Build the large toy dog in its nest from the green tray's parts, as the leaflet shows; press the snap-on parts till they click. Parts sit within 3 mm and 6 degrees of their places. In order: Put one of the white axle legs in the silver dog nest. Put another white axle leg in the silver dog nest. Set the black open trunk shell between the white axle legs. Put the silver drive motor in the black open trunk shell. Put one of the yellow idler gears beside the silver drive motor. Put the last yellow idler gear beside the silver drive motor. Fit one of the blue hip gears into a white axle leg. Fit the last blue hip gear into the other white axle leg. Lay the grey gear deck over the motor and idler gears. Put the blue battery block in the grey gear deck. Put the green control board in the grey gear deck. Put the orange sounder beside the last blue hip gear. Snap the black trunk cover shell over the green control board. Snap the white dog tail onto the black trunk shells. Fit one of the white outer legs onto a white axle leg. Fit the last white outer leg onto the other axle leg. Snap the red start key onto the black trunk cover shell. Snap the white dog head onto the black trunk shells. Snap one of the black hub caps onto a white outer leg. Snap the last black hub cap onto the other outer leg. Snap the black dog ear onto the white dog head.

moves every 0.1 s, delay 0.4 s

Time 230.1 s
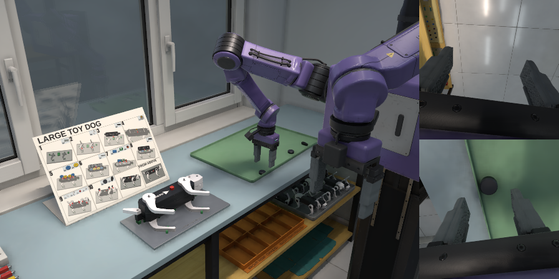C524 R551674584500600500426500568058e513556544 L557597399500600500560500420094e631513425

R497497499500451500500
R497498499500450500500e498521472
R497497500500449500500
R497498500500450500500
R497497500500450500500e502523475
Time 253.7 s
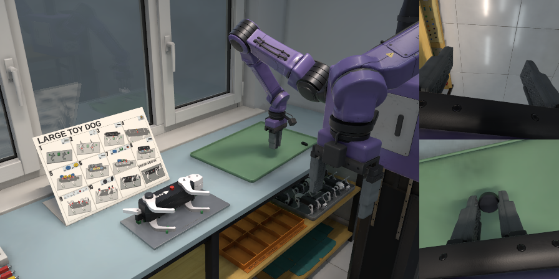C524 R563670614500600501431501428027e528550580 L557597399500600500560500420094e631513425

R435483446e499484433
R436483445e501490431
R437483443e504495430
R438484442e508499433
R439484440499501501500e512502437
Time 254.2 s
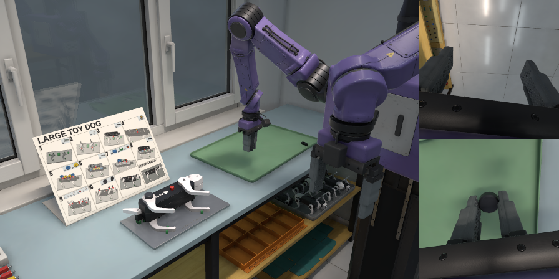C524 R535663593501600501431501428027e526535556 L557597399500600500560500420094e631513425

R440486439e513506444
R441488438e512509451
R442492437499501500500e509514458
R444496437e506517464
R447499438e504519470
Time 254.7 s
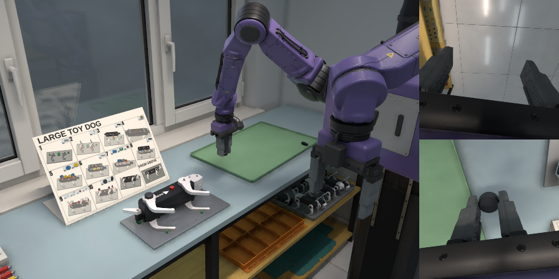C524 R508656569500600501430501429027e528533526 L557597399500600500560500420094e631513425

R451501442e501520476
R461504453
R472507466
R484509481
R493510492
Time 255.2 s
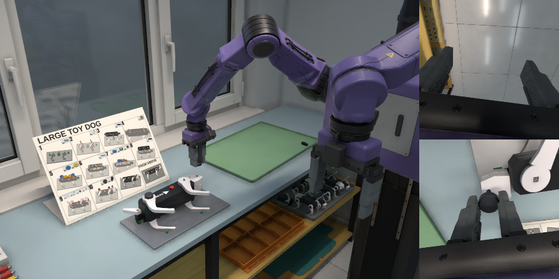C524 R485654543501600501429501429027e532539507 L557597399500600500560500420094e631513425

R498507498
hold
hold
hold
R500500500
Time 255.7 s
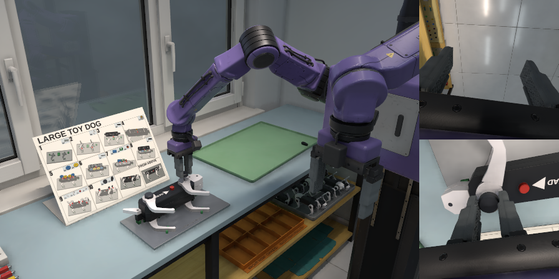C524 R476657532500600500429500429027e531545502 L557597399500600500560500420094e631513425

R499501500
R499502500
R499504500
R499505500
R500506500
R500506500
R500506500
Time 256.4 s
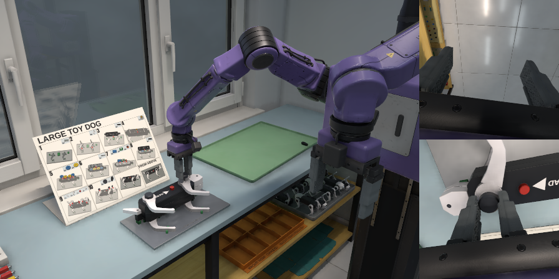C524 R475658532500600500429500429027e530546503 L557597399500600500560500420094e631513425

R500506500
R500506500
R500506500
R500506500
R500506500
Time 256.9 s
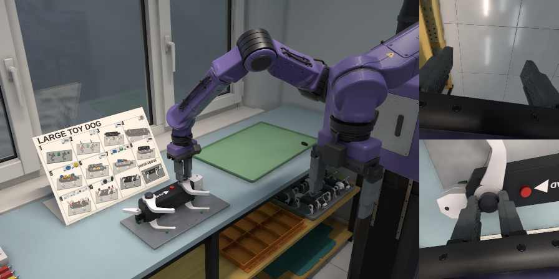C524 R475660532500600500429500429027e529548503 L557597399500600500560500420094e631513425

R500507500
R500508500
R499501500
hold
hold
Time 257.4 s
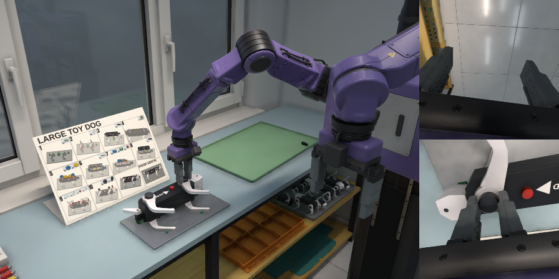C524 R475661532500600500429500429027e528548503 L557596399500600500560500420094e631513425

hold
hold
hold
R500501500500500500516
hold
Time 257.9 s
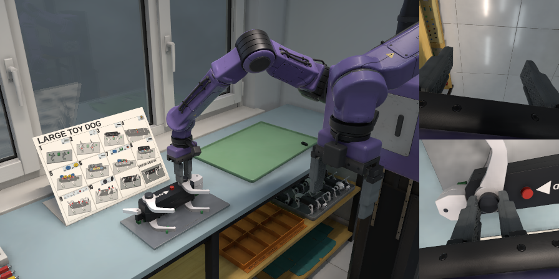C524 R475662532500600500429500429027e528548504 L557597399500600500560500420094e631514425

hold
hold
R501497500
R501491500
R502485501500501500500
R505481506500502500500
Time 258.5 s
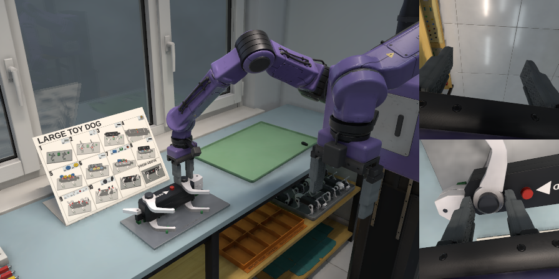C524 R475662532500600500429500429043e528548504 L557597399500600500560500420094e631513425

R514482515500506500500
R527488530500510500500e507483507
R540494544500515500500e504482513
R550498554500519500500e501482520
R556500560500521500500e498481527
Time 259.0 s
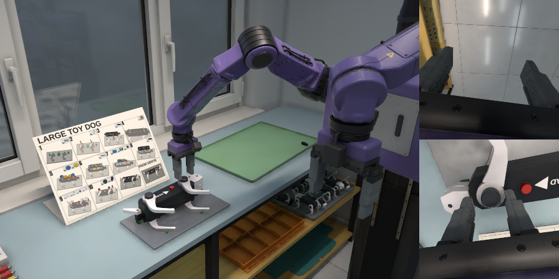C524 R476657533500600500428500430043e530546504 L557597399500600500560500420094e631513425

R559500562500522499500e496483532
R561500562500522499500e494485536
R562500561500522499500e493487540
R562500561501523500519e492490544
R562500560501523500500e492493548
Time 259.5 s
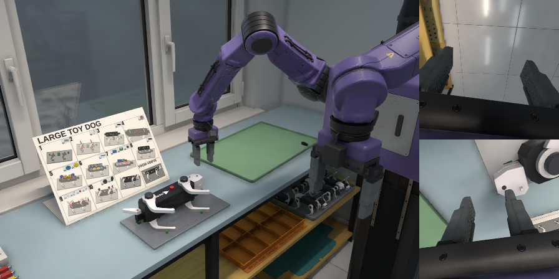C524 R494655553499600500414499449043e531538510 L557597399500600500560500420094e631513425

R563500560501523499500e492497551
R564500560500522499500e492501554
R564500560500522499500e493506556
R564500559501522500500e495510557
R565500559501523500500e497514558
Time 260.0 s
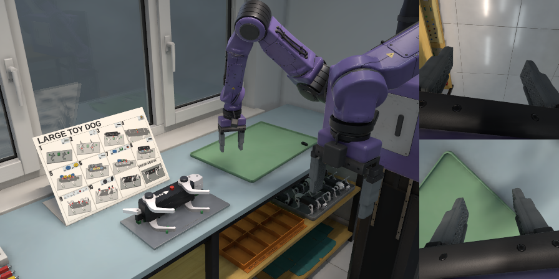C524 R520655578499600499402499480062e529532528 L557597399500600501560500420094e631513425

R566500558501523499500e499518559
R566499558501523499500e503522560
R567499558501522499500e506526560
R568499558501522499500e510531560
R568499557501522499500e514535558
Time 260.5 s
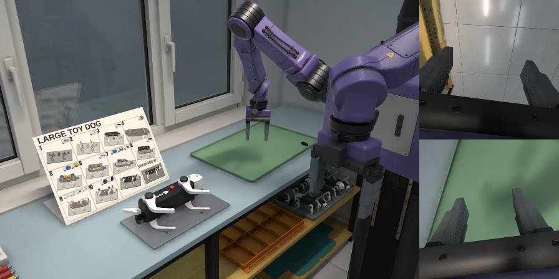C524 R547655603499600499401499513062e526534552 L557597399500600501560500420094e631514425

R569502556501522499500e517542557
R569507555501522499500e517557555
R568516554501522499500e518574552
R566528552501521499500e525586548
R560538546501519500500
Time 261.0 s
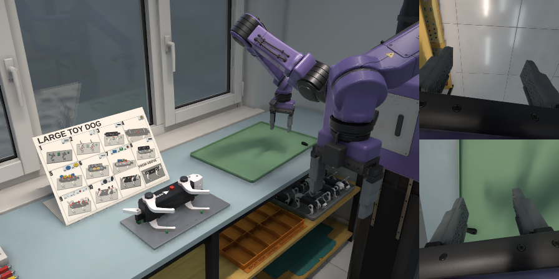C524 R576655626500600499411500545062e530545578 L557597399500600501560500420094e631513425

R548542536502515500500
R533538524502510500500
R518527513502505500500
R507516506
hold
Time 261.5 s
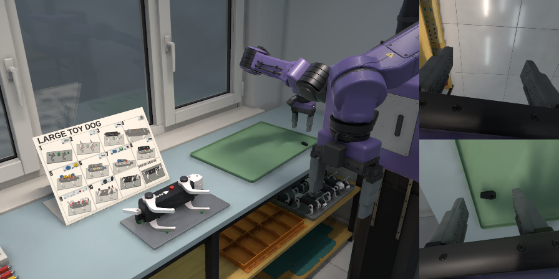C524 R603665647500600499429501570062e539575600 L557597399500600500560500420094e631513425

R499503502
hold
hold
hold
R498501498500500500460
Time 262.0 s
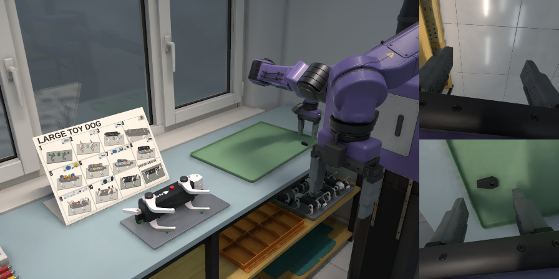C524 R610674652500600500433500574062e548588605 L557597399500600500560500420094e631513425

R496503496500500500460
R494507495500500500460
R493511495500500500470
R495514496
R497515497
R499512499
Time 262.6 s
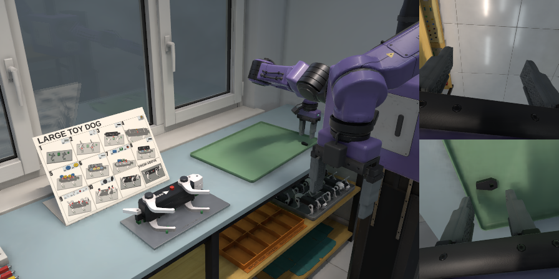C524 R609675652500600500433500574030e547587605 L557597399500600500560500420094e631513425

R500508500
R500506500
R500505500
R499504500
R499502501
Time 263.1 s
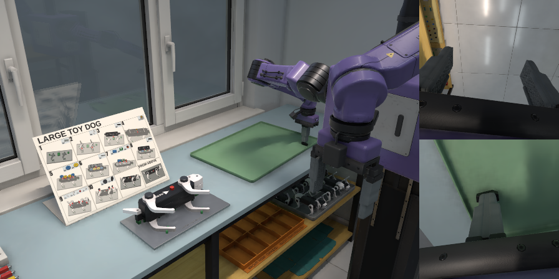C524 R607680650500600500433500574000e547588604 L557597399500600500560500420094e631513425

R498501502
R497501503
hold
R497502503
R497501503
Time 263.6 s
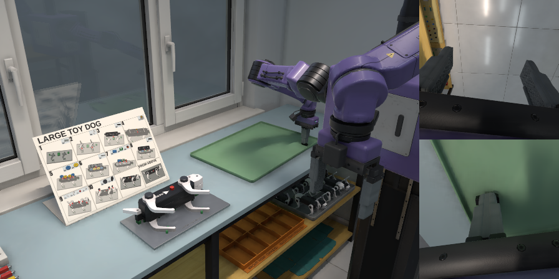C524 R607682650500600500433500574000e548589605 L557597399500600500560500420094e631513425

R496502503
R496502503
R497501503
R496502503
R497501503
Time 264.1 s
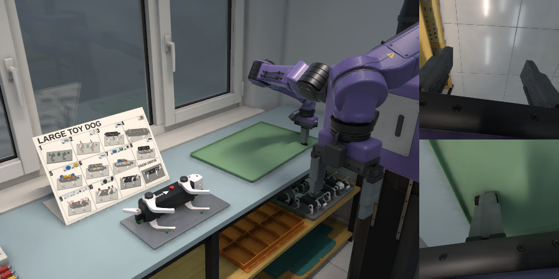C524 R606682651500600500433500574000e548589605 L557597399500600500560500420094e631513425

R497497502
R499492501
R503490501500501500500
R507490502500502500540
R509488503500502500540
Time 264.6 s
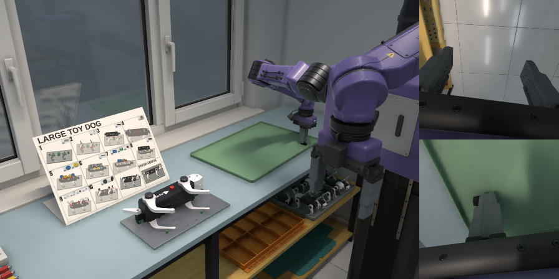C524 R605682652500600500433500574000e547588605 L557597399500600500560500420094e631513425

R509486503500502500540
R506487502500502500526
R504490501
hold
hold
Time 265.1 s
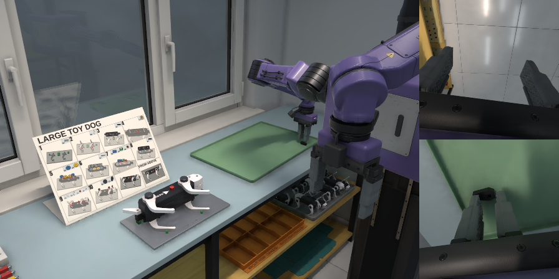C524 R606678653500600500434500575036e547588605 L557597399500600500560500420094e631513425

R500499500
hold
hold
R498501498500500500460
R497503496500500500460
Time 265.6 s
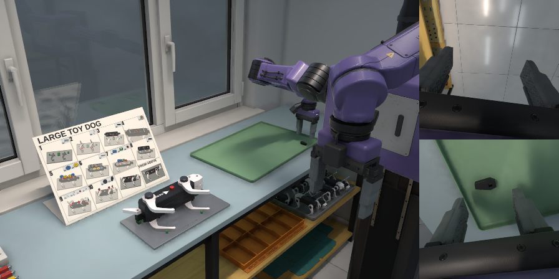C524 R608674653500600500436500576062e547587605 L557597399500600500560500420094e631513425

R495508494500500500460
R495512494500500500470
R495515495
R497515497
R499512499
R500508500
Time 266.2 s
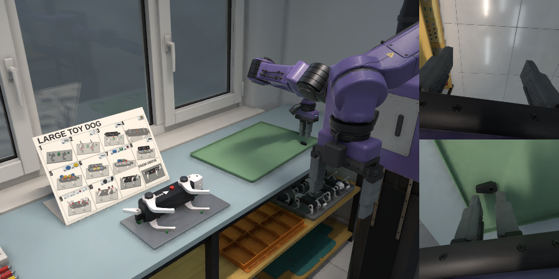C524 R607676652500600500436500576007e547587604 L557597399500600500560500420094e631513425

R501506500
R500505500
hold
R498502501
R498502502
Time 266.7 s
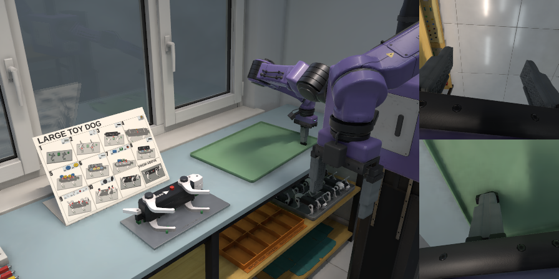C524 R606681651500600500436500576000e547588605 L557597399500600500560500420094e631513425

R497502503
R496502503
R496502503
R496502503
R497501503
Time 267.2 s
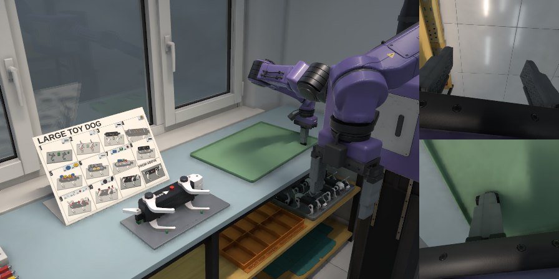C524 R606682651500600500436500576000e548588605 L557597398500600501560500420094e631513425

R497497503
R498493502
R503490502
R507490502500500500540
R510488503500500500540
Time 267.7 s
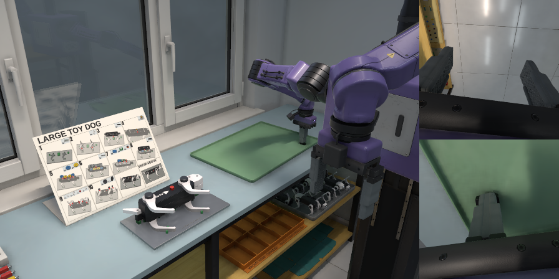C524 R605682652500600500436500576000e547588605 L557597399500600500560500420094e631513425

R509486503500500500540
R506487502500500500523
R503490501
R501494500
hold
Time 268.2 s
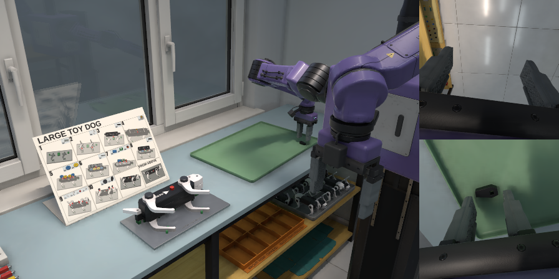C524 R607678653500600500435500576049e547588605 L557597399500600500560500420094e631513425

hold
hold
R498503499500500500479
R497508497
R496517496
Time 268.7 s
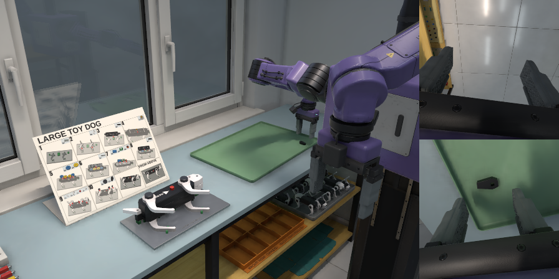C524 R608674654500600500435500576062e547587605 L557597399500600500560500420094e631513425

R496524496
R497523497
R499517499
R499509500
hold
hold
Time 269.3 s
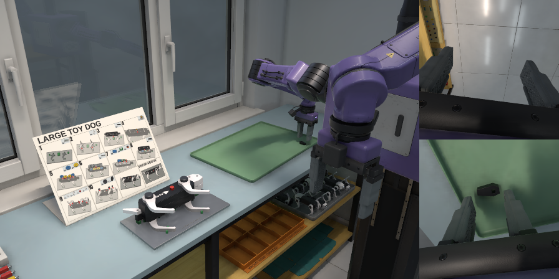C524 R607679653500600500436500576041e548588605 L557597399500600500560500420094e631513425

R500500499500500500460
hold
hold
hold
hold
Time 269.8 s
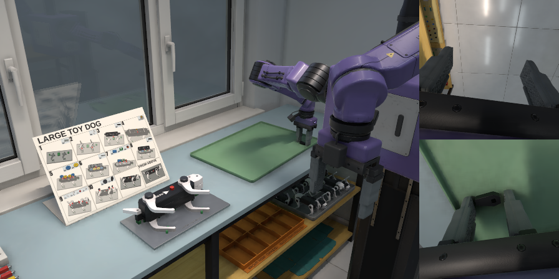C524 R606684652500600500435500576041e549589605 L557597399500600500560500420094e631513425

hold
R500494500
R499488499
R493479494
R485474487
R470476474
R456482462
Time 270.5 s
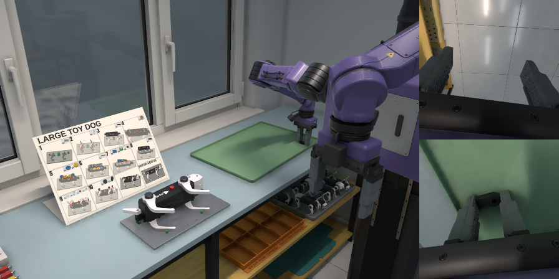C524 R606683652500600500435500576031e548589605 L557597399500600500560500420094e631513425

R444488451
R438490445499501500500
R436490443
R435490442
R435490443
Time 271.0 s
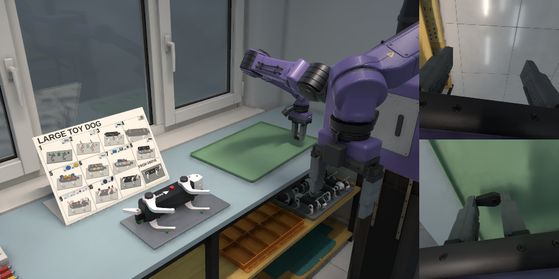C524 R595674643500600501436499576031e540578600 L557596399500600500560500420094e631513425

R435490443
R435489443
R436489443
R436489443
R436490443499501500500
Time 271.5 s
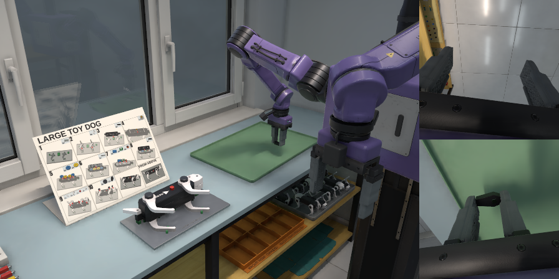C524 R568670620500600501436500577031e527556582 L557597399500600500560500420094e631513425

R435490443
R435490443e503482440
R435490444e504489437
R436490444e505495435
R436490443e507501437
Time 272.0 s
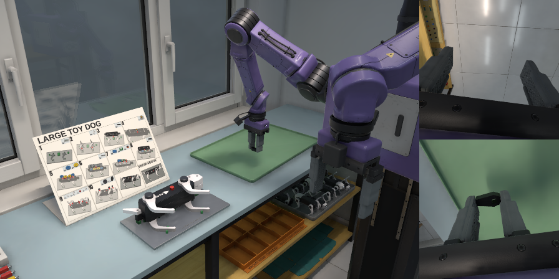C524 R541665596501600500437500578031e524539558 L557597399500600500560500420094e631513425

R436490443500501501500e509505440
R436491443e509509446
R436492444e508513453
R438495445e505517461
R442498449499500500500e502519470
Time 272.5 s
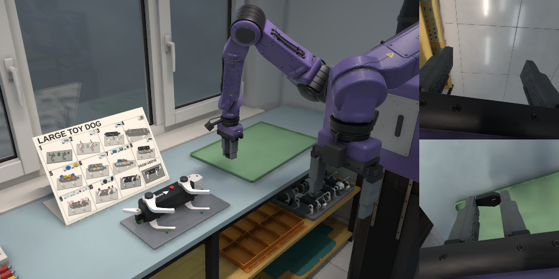C524 R514661572501600501437500578031e526535531 L557597399500600500560500420094e631514425

R454503459e498518480
R467507471
R481510485
R492511494
R497507499
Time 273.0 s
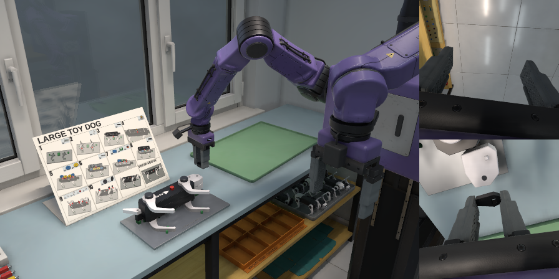C524 R488658550500600501438500578031e528541511 L557597399500600500560500420094e631513425

hold
hold
R500500500
hold
hold
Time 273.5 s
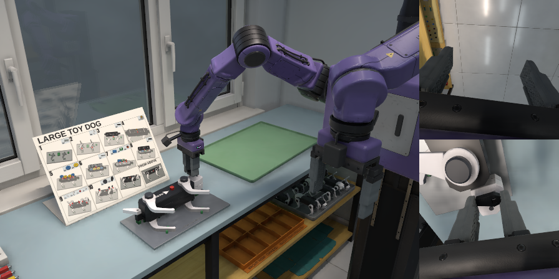C524 R481662544500600500438500578031e526546508 L557597399500600500560500420094e631513425

R500500500500501500500
R501501501
R501503501500501500500
R501505501
R500506500
R500506500
R500506500
R500506500
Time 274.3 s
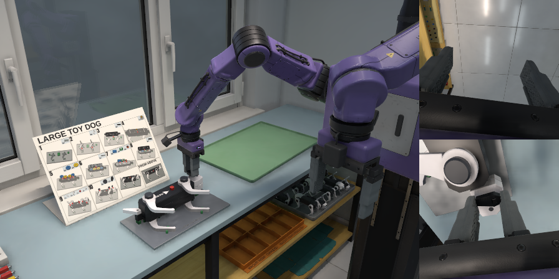C524 R481663544500600500439500579031e526546509 L557597399500600500560500420094e631513425

R500506500
R500506500
R500506500
R500506500
R500506500
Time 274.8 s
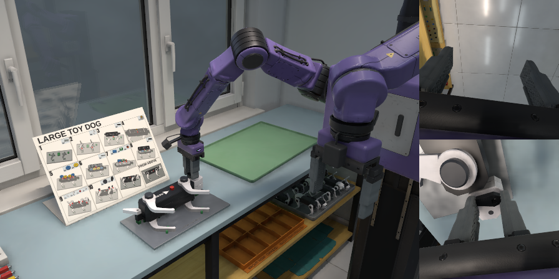C524 R481665544500600500439500579031e525548509 L557597399500600500560500420094e631513425

R500507500
R499501500
hold
hold
hold
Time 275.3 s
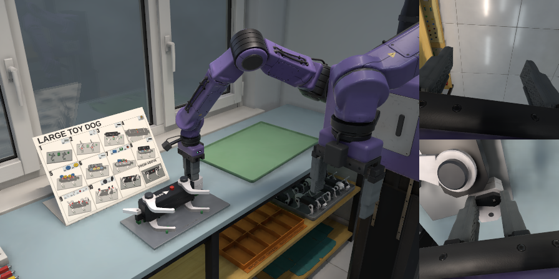C524 R481666544500600500439500579031e524549510 L557596399500600500560501420094e631513425

hold
hold
R500501500500500500515
R500501500500500500506
hold
hold
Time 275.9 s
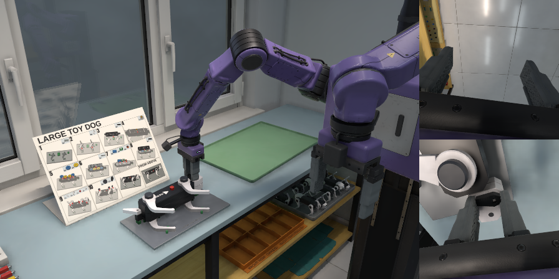C524 R481666544500600500439500579031e524549510 L557597399500600500560500420094e631513425

hold
R500496500
R500491500
R501479500
R504466500500500500523
R514455499
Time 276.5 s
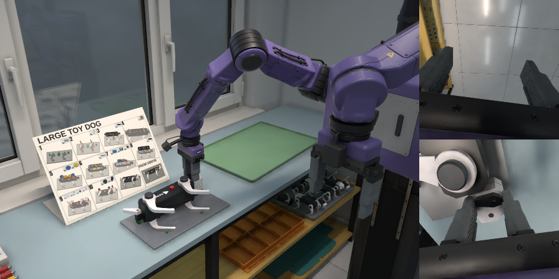C524 R481667544500600500439500579037e524549510 L557597399500600500560500420094e631513425

R526450499e535465489
R539454499
R546461499
R540474498
R528486499
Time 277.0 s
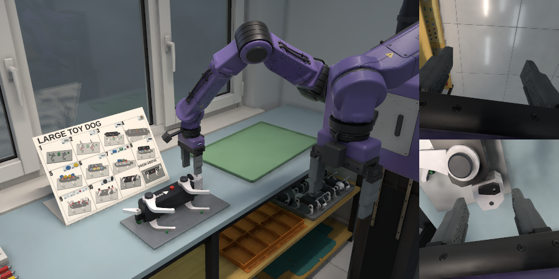C524 R482657544500600500439500579060e529542508 L557597399500600500560500420094e631513425

R515496500
hold
hold
hold
hold
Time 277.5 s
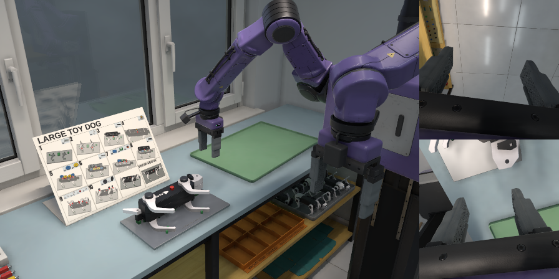C524 R498642544499600500439499579060e545529504 L557596399500600500560500420094e631513425

hold
hold
R500500500
hold
hold
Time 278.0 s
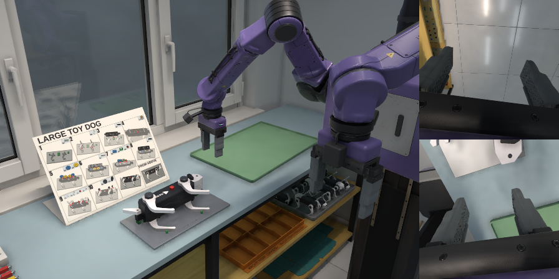C524 R500642544500600500439500579060e545529504 L557597399500600500560500420094e631513425

hold
hold
hold
hold
hold
